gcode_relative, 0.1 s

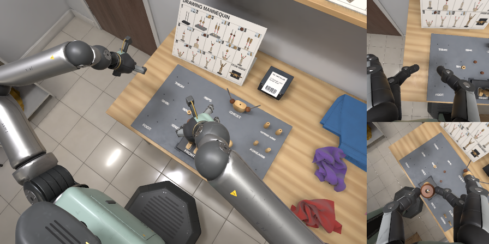R 478 -11 362, 24 44 -87, 86 -51 -1, 27, tips 0 -23 144, 23 80 144, 0 21 147, -23 80 144. L 595 338 265, 50 0 -87, -1 -100 0, 36, tips 0 28 145, 23 -100 131, 0 -26 147, -23 -102 129. Base. Camera 304 -163 1049, 22 25 -94, 55 -83 -9

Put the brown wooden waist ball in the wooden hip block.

T1 G91 G1 X0.3 Y0.1 Z-3.2 A0.0 B0.0 C0.0 S11.7
T2 G91 G1 X0.0 Y0.0 Z0.0 A0.0 B0.0 C0.0 S36.2
